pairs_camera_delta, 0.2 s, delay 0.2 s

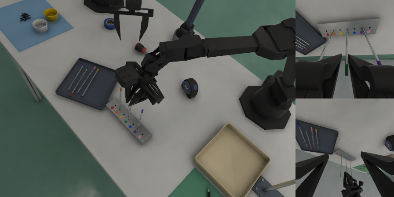R -64 -222 781, -8 90 43, 99 2 15, 66. L -58 11 672, -51 66 55, 57 74 -36, 13. Camera 713, 14 -53 -84

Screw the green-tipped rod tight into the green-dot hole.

R: position x=+0 y=+0 z=+0 rotation rx=+0.1 ry=+0.0 rz=+0.0 | L: position x=+0 y=+5 z=-1 rotation rx=+3.2 ry=-17.2 rz=-29.5
